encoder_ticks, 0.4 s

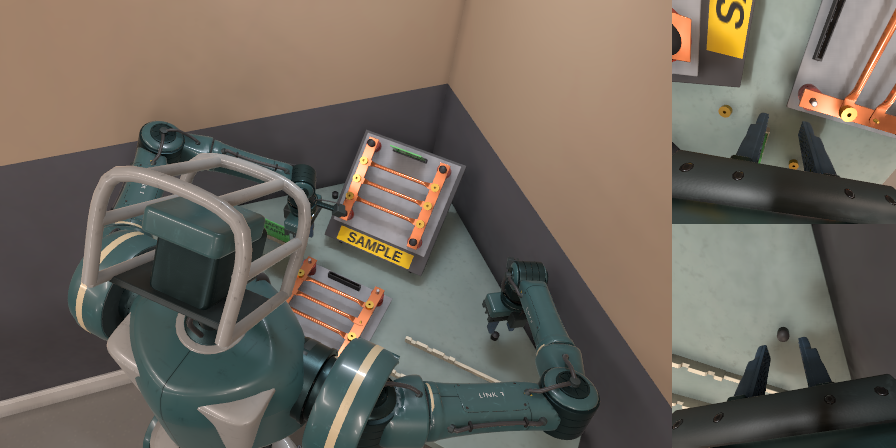R joints 77 60 -95 84 -95 73 -11, 488 -383 60, 1 0 -100, 59 -81 1, 36. L joints 93 29 -113 93 92 -68 -22, 472 120 84, 0 -1 -100, -100 -7 0, 38. Torso joints 480. Base. Camera -228 -315 1178, 56 28 -78, 47 -88 2
2926,2732,967,3008,966,2875,1928,36,3107,2377,763,3111,3091,1273,1793,38,480,0,0,2048

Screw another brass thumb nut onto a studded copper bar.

2925,2731,967,3007,966,2873,1928,36,3073,2340,763,2919,3133,1283,2051,38,481,0,0,2048
